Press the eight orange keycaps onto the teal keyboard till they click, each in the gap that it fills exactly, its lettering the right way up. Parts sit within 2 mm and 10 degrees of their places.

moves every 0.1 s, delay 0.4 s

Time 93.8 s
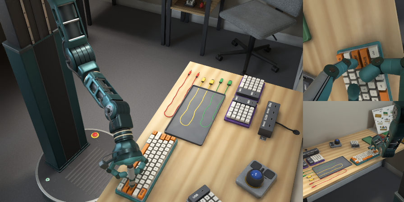C543 R485735398511593464474538589010t500500652i517510613m483510613e438675488

R521501488
R515506492
R509509496
R503510498
R499516499
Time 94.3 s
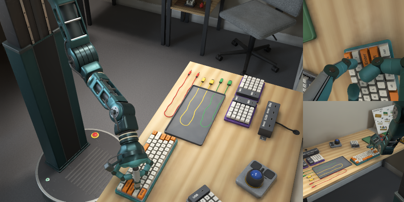C543 R491735394511593464474538589010t500500652i517510613m483510613e444671482

R498524501t500499501
R498525504t500498502
R497521506t500497503
R496508506503501502500t500496504
R496494505t500496505
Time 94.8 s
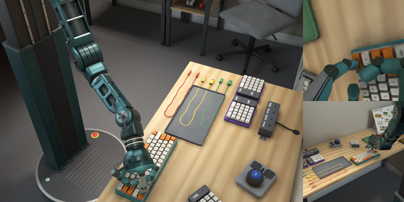C543 R494738391512592462474540588013t500504649i517510613m483510613e448667477

R497489504502500501500t500496504
R499490501
Rt500499500
Rt500501499
hold
